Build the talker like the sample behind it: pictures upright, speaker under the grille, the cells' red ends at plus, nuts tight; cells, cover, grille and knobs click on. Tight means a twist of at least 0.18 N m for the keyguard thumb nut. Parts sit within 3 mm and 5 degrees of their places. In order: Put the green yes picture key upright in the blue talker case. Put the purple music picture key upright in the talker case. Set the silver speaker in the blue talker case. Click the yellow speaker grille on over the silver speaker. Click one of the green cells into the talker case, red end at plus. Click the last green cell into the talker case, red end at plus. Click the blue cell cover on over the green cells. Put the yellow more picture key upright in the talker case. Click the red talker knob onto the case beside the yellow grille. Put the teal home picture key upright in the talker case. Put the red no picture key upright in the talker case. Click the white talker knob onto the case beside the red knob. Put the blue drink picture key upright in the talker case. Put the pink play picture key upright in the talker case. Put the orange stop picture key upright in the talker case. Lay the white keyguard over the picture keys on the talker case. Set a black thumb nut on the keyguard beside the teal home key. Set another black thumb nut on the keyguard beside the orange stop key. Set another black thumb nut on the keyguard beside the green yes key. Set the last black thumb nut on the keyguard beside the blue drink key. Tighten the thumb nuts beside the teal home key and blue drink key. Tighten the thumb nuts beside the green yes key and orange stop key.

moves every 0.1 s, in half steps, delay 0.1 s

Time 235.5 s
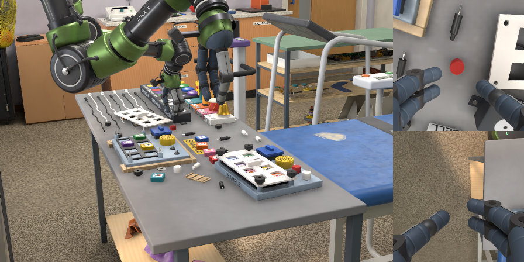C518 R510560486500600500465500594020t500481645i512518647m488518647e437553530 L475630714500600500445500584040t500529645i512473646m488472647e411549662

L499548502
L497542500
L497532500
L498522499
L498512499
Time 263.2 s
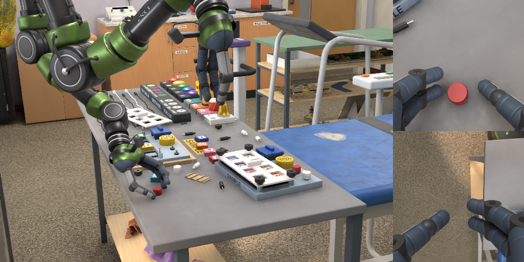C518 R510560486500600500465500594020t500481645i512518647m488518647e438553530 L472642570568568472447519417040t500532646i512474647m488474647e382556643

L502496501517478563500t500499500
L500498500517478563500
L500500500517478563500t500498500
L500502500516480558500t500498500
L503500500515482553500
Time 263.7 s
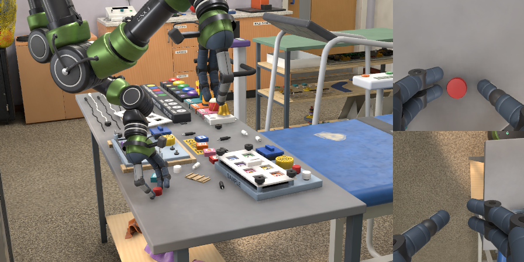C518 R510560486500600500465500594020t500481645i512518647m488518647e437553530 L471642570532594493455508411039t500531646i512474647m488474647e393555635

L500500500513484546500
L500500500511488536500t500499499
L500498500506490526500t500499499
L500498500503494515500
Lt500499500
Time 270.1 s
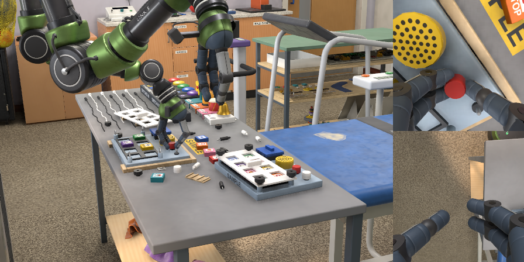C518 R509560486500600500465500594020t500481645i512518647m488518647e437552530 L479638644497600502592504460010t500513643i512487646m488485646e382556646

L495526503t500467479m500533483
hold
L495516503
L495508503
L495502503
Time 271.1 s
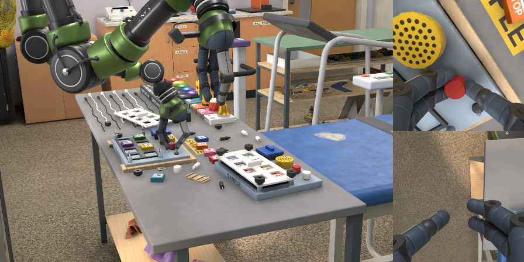C518 R510560486500600500465500594020t500481645i512518647m488518647e438553530 L479638644496600502592504460010t500513643i512487646m488485646e382556646

hold
L495498503t500473485i500522490m500525489
Lt500490496i500508497m500509497
L495496503t500501500i500499500m500499500
L496492502t500502500i500498500m500498500
L497474500500506500500t500502500i500497500m500497500
L497454500500516500500t500502500i500496500m500496500
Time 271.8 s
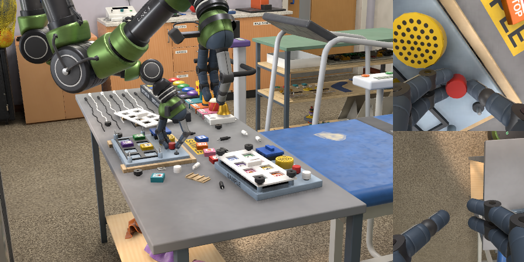C518 R510560486500600500465500594020t500481645i512518647m488518647e437553530 L479637644496600502592504460016t500517644i512485646m488483647e382556646

L497444495499544502500t500513501i500485500m500486500
L496448489497574503500t500517501i500483500m500484499
L497456482499598502500t500513501i500487500m500488499
L497462476500606497500
L492472472501608496500
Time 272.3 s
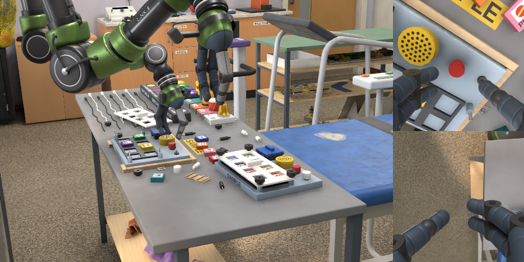C518 R509560486500600500465500594020t500481645i512518647m488518647e437553530 L478626642496600504564505423048t500533645i512468646m488468646e383556646

L491478468502610494500
L488486465505610494500
L488490465507610492500
L488496465508608491500
L489498467508608488500
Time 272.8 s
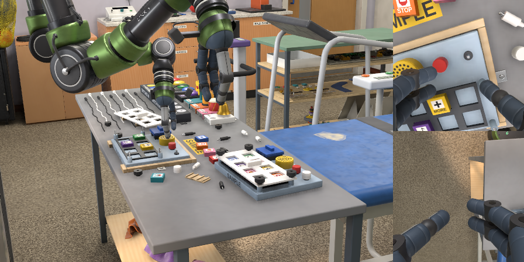C518 R510560486500600500465500594020t500481645i512518647m488518647e437553530 L476623635506600507486507401049t500533645i512467646m488467646e389556646

L493498468509606487500
L499498467512606484500
L502500467514606483500
L503502466514606483500
L506500466514606483500
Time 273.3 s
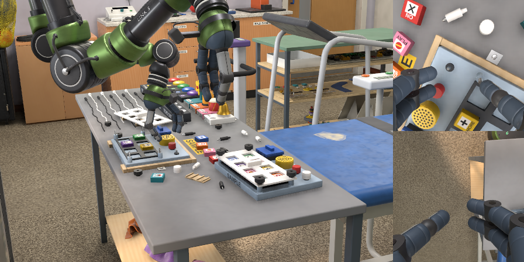C518 R510560486500600500465500594020t500481645i512518647m488518647e437553530 L476623628521598504424519437049t500533645i512467646m488467646e392555644

L507500464514606483500
L506500466517608486500
L500500466518608489500
L495498466519608493500
L488498468520606499500
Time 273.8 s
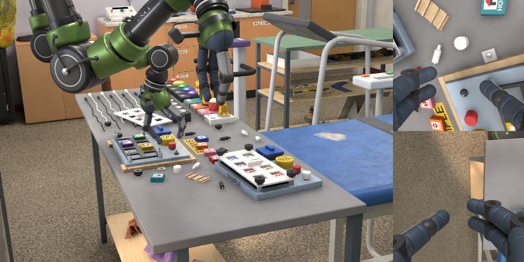C518 R510560486500600500465500594020t500481645i512518647m488518647e437553530 L478623620532595493407532515049t500533645i512467646m488467646e393555642

L482498471523606504500
L480498472522606508500
L480498472522606511500
L480498472522606511500
L482498471521608510500
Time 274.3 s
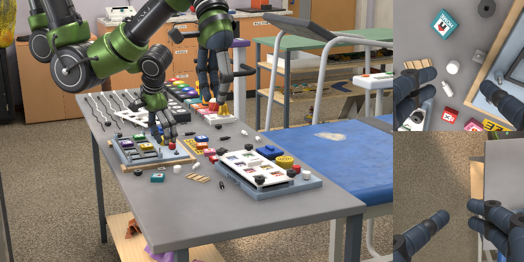C518 R510560486500600500465500594020t500481645i512518647m488518647e437553530 L474623613518597486455521587049t500533645i512467646m488467646e393555640

L486498470519608509500
L491498468516608509500
L492500467515608507500
L495502466513608506500
L496504465510608504500
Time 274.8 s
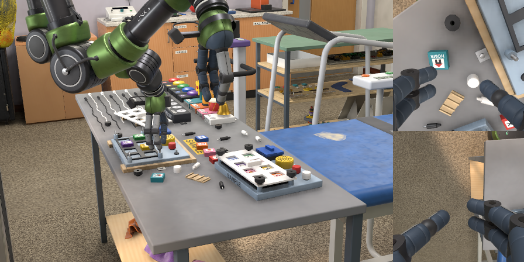C518 R510560486500600500465500594020t500481645i512518647m488518647e437553531 L471623605502600492534507594049t500533645i512467646m488467646e391555638

L496506465509608502500
L496510465506608502500
L495518466504608501500
L494524471501606498500
L493530478500598497500
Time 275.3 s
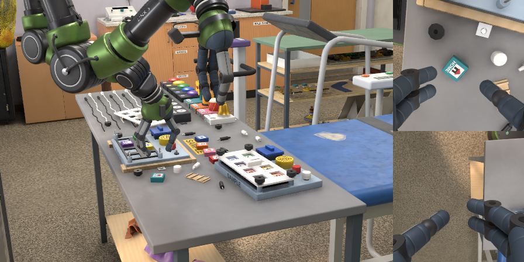C518 R510560486500600500465500594020t500481645i512518647m488518647e437553531 L471625598496600499592504538049t500533645i512467646m488467646e387556640

L493534486498584496500
L497536495498556496500
L497536500498532496500
L499524502
L497512500
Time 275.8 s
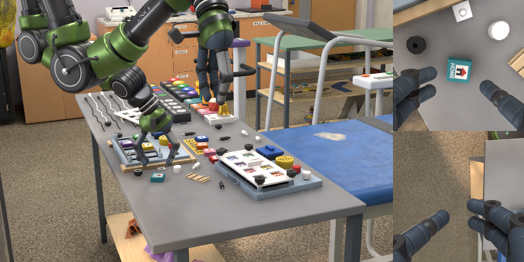C518 R510560486500600500465500594020t500481645i512518647m488518647e437553530 L470633595498600501599502490049t500533645i512467646m488467646e383556642

hold
hold
hold
L497508500
L497518500
L497526500
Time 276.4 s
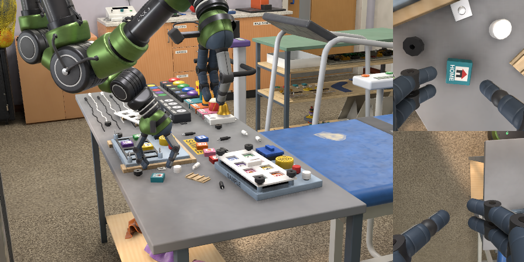C518 R510560486500600500465500594020t500481645i512518647m488518647e437553530 L470635595498600501599502489049t500533645i512467646m488467646e383556642

L497530500
L497530500
L497528503
L499522502
L499516502
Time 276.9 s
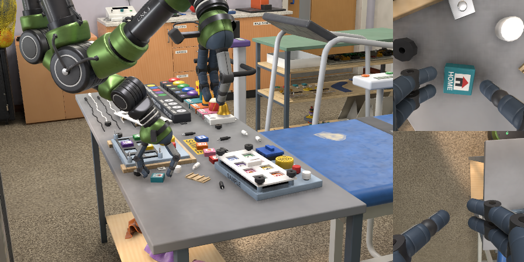C518 R510560486500600500465500594020t500481645i512518647m488518647e437553530 L470641595498600501599502489049t500533645i512467646m488467646e385556641

hold
L497502500
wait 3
L499498502t500496500i500504500m500504500
Lt500495500i500505500
L497498503m500504500
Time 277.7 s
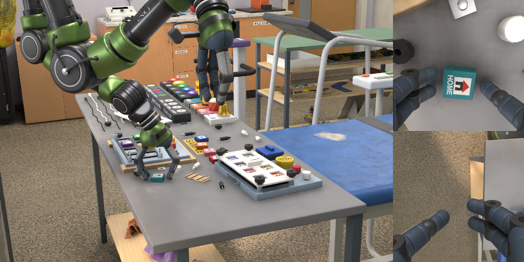C518 R510560486500600500465500594020t500481645i512518647m488518647e437553530 L470643595498600500599502489048t500533645i512468646m488467646e386556641

L497500503t500495500i500505500m500504500
Lt500495500i500505500m500504500
L499500502i500505500m500504500
Lt500496500i500505500m500504500
Lt500501500i500499500m500504500
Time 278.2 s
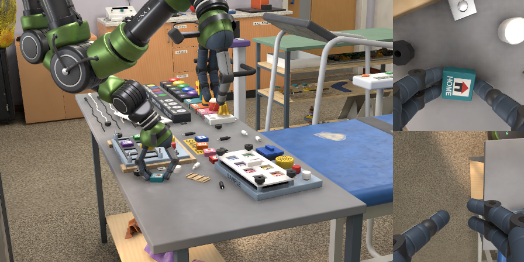C518 R510560486500600500465500594020t500481645i512518647m488518647e437553530 L470643595498600500599502489035t500526645i512475647m488473646e386556641

Li500499500m500504500
Lt500497499i500503499m500501500
Lt500492498i500506499m500502499
Lt500489497i500508498m500504499
Lm500505499
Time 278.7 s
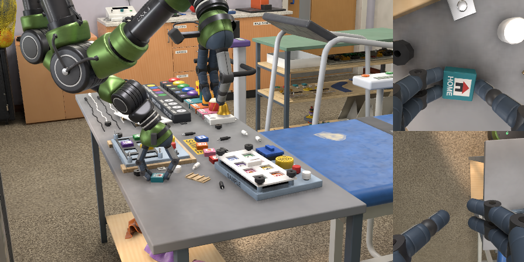C518 R510560486500600500465500594020t500481645i512518647m488518647e437553530 L470643595498600500599502489034t500526645i512475646m488475646e386556641

Lt500492498
L497494500m500506498
L497486500
L497468500
L495448506500496500500
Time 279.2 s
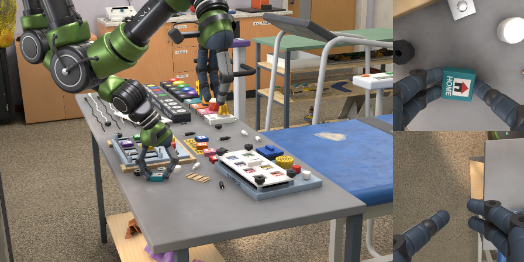C518 R510560486500600500465500594020t500481645i512518647m488518647e437553530 L470642595498600500599502489032t500524645i512476646m488475646e385556641

L485426524500488500500
L468416546500476500500
L449434577500466500500
L434462601500460500500
L425486615500460500500
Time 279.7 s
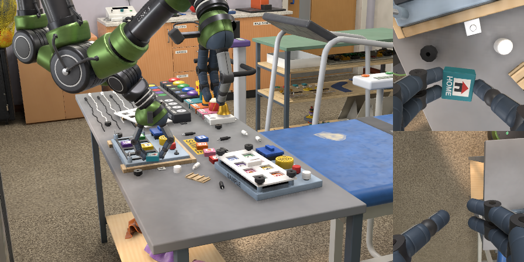C518 R510560486500600500465500594020t500481645i512518647m488518647e437553530 L466628602498600500600502501032t500524645i512476646m488475646e377556647

L425498615500460500500
L432510600502466501500
L445520582502474501500
L465530552502484501500
L483534525
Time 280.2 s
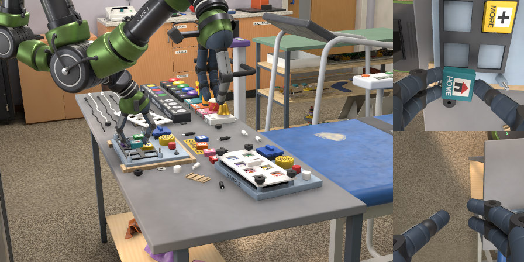C518 R509560486500600500465500594020t500481645i512518647m488518647e438553530 L453627624498600499596502527032t500524645i512476646m488475646e358554654

L493524508
hold
L497502500
hold
hold
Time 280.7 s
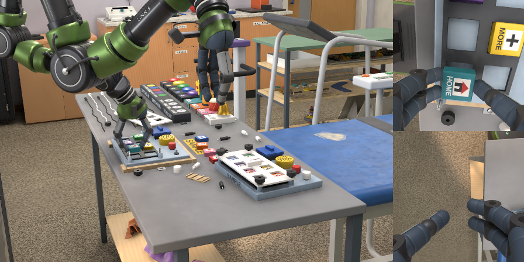C518 R510560486500600500465500594020t500481645i512518647m488518647e438553530 L450632629498600499595502532032t500524645i512476646m488475646e357553654

hold
L500504500498498499500
L500508500
L500512500
L497512500501498498500
L497512500
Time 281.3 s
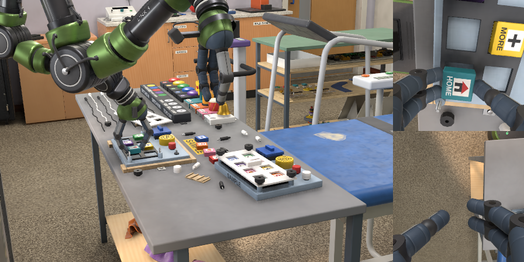C518 R510560486500600500465500594020t500481645i512518647m488518647e438553530 L450634629498600499595502532032t500524645i512476646m488475646e357553654

L497512500
L497510500
L497510500
hold
L499504502
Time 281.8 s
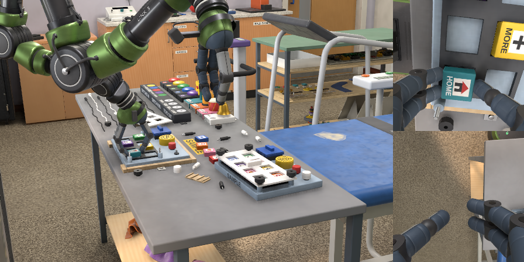C518 R510560486500600500465500594020t500481645i512518647m488518647e438553530 L450636628499600499594501533032t500524645i512476646m488475646e358554654

L499502502
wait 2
Lt500497499i500504499m500503499
L497500500t500501500i500501500m500501500
L497498500t500502500i500499500m500499500
L497494500t500503500i500497500m500497500
L499472502
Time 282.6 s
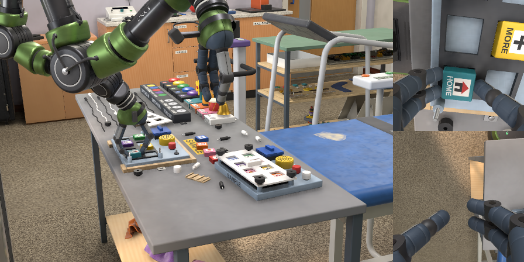C518 R510560486500600500465500594020t500481645i512518647m488518647e438553530 L450637628499600499594501533034t500525645i512475647m488474646e358554654

L507450501
L547442501t500502500i500499500
L592448503i500499500
L631466505t500502501
L648484504
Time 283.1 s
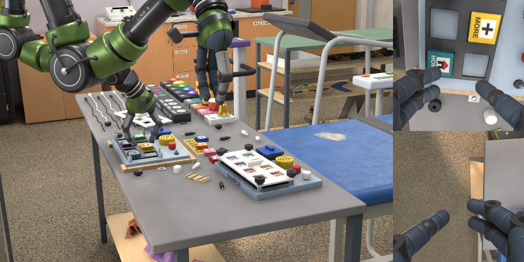C518 R509560486500600500465500594020t500481645i512518647m488518647e438553530 L460627628499600499594501533040t500529645i512472647m488472646e362555652

L655496505
L655498505500500500500
L654496506
L646498505m500500501
L631510505
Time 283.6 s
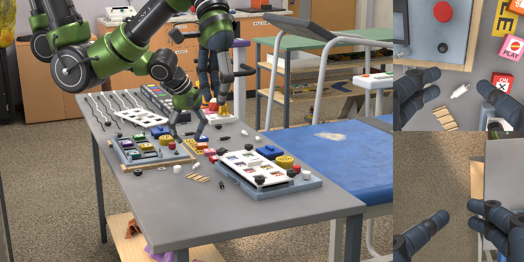C518 R510560486500600500465500594020t500481645i512518647m488518647e437553530 L495626628498600499594503533041t500530646i512472647m488472646e393555642

L605524504
L565536504
L530538502
L504528501
hold
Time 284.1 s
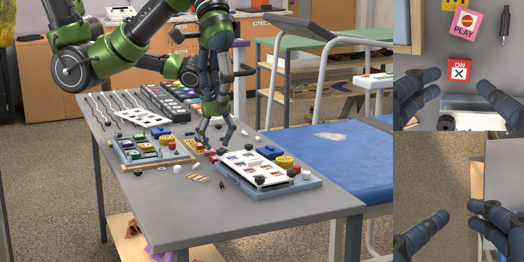C518 R510560486500600500465500594020t500481645i512518647m488518647e437553531 L513633628498600499594502533041t500530646i512472647m488472647e416548638

hold
hold
hold
L499508502t500504500i500496500m500496500
L499518502i500495500
